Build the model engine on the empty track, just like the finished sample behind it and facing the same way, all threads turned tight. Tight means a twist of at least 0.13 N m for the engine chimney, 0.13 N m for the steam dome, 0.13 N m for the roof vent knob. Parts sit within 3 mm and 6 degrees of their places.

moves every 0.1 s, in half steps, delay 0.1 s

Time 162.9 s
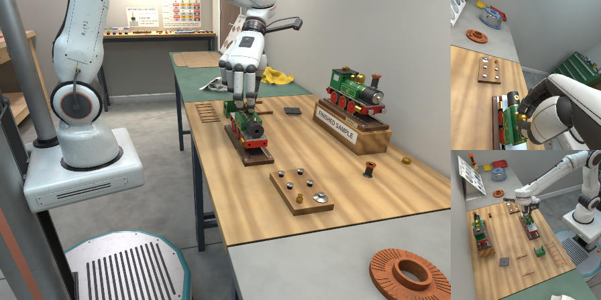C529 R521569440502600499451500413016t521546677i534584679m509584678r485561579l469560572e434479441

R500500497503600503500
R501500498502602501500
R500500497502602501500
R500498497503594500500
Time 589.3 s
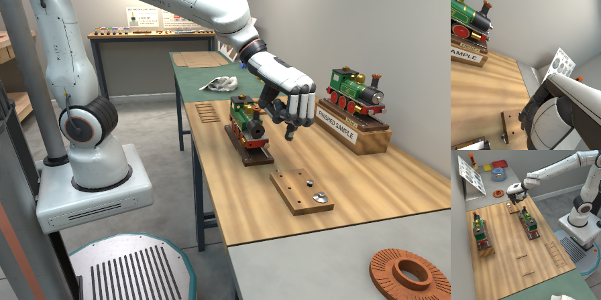C529 R544572400505598484587487452000t530562614i525566676m509562606r485557594l469555585e409488427

B518488500
B508494500
hold
hold
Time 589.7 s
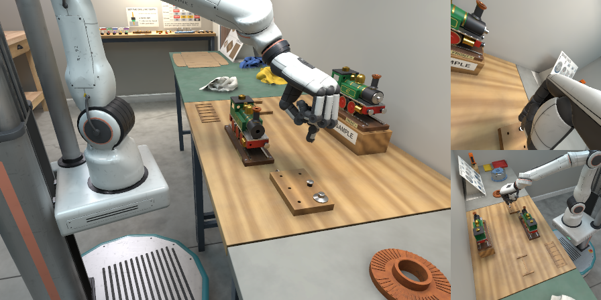C529 R554572399505599484587487452000t530562614i525566676m509562606r485557594l469555585e419488425

hold
hold
R496500499500494497500
R490502499502488494500
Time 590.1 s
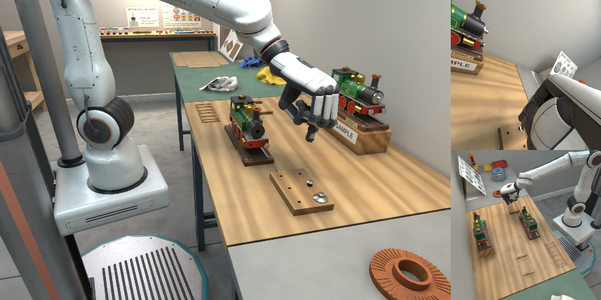C529 R553572399506598484587487453000t530562614i525566676m509562606r485557594l469555585e418488425

R483506499504480493500
R480508499503476490500
R480506499503476487500
R482506500503478490500
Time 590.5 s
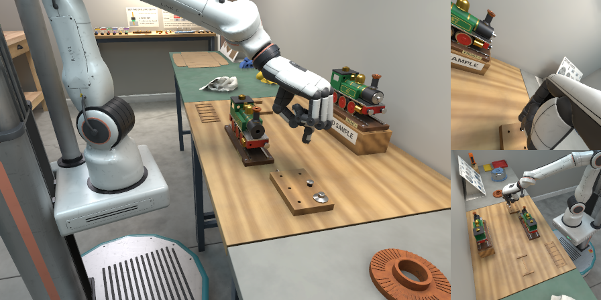C529 R551574399513598486592483464000t530562614i525566676m509562606r485557594l469555585e412488427

R483506499503480490500
R487506500504482493500
R490504497502486494500
R491504498502488494500
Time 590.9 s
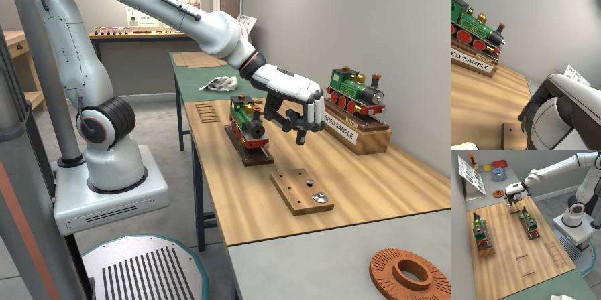C529 R548575399522597491595476479000t530562614i525566676m509562606r485557594l469555585e406490430

R490504499502486494500
R488504498502486494500
R488506498502486494500
R490506499502486494500
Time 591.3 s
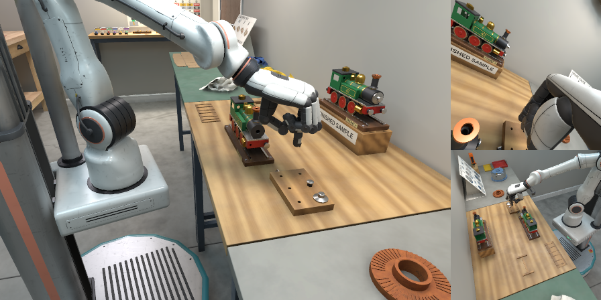C529 R546576398527596494595472488000t530562614i525566676m509562606r485557594l469555585e404490432

R490506499502484494500
R488504498502482491500
R486506498503478490500
R483508499505474488500
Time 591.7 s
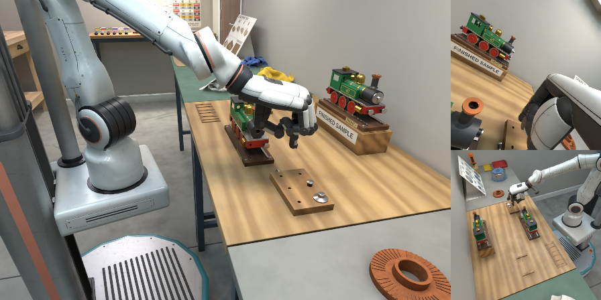C529 R543577399533594500594467501000t530562614i525566676m509562606r485557594l469555585e405490435

R481508497503472487500
R480512496503468487500
R480514496504468485500
R478520495506468487500
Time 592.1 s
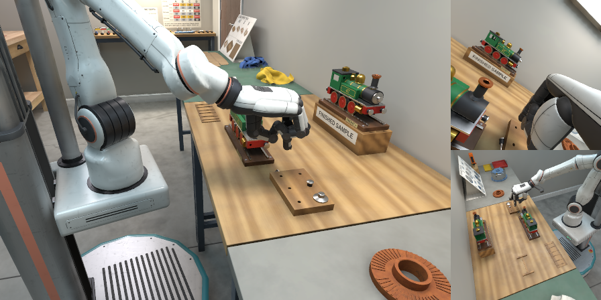C529 R540579399541591508589458518000t530562614i525566676m509562606r485557594l469555585e410489436

R480532496505468488500
R483546496503470490500
R488550498504478493500
R492546501504486498500
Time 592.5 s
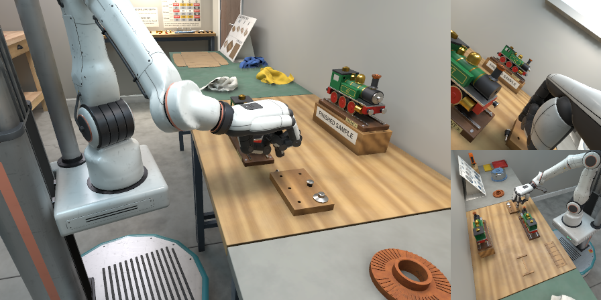C529 R536585398547586520578449536000t530562614i525566676m509562606r485557594l469555585e422487428

R496532502
hold
R499502502500500500500
hold
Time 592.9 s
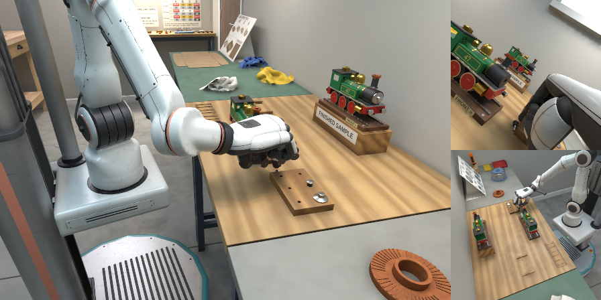C529 R535591398547585524575447540000t530562614i525566676m509562606r485557594l469555585e429488421

hold
R497508500
R496514502
R497514500
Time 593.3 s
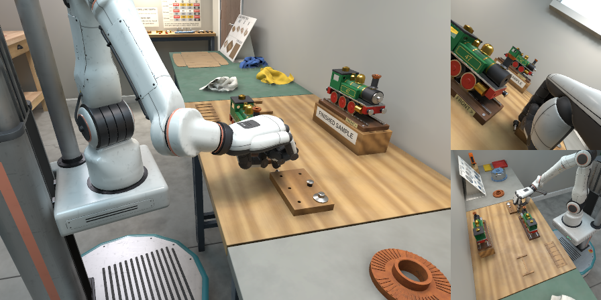C529 R535592398547585524575447540000t530562614i525566676m509562606r485557594l469555585e429488421

R500508500
R500506500
R500504503
R505502504i499503501
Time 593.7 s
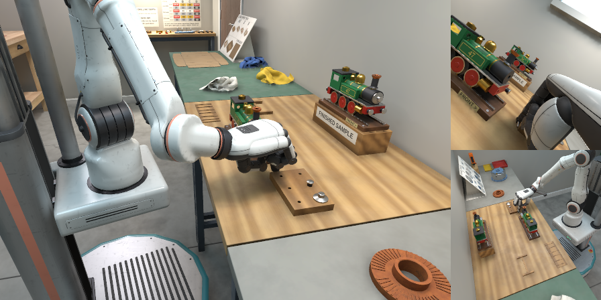C529 R535594399547585524575447540000t530562614i525566676m509562606r485557594l469555585e430488419

R509502505
R510502506i499503501
R512502507
R514502509
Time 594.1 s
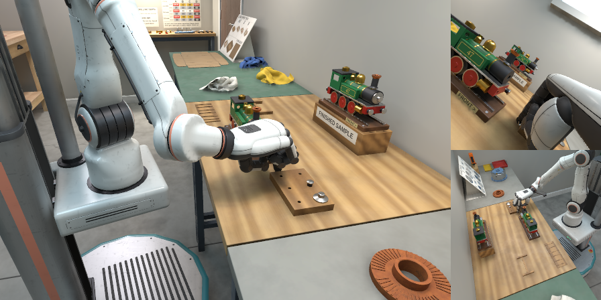C529 R536594399547585524575447540000t530562614i524568677m509562606r485557594l469555585e431488419

R514502509
R512500507
R509500508i500499500
hold
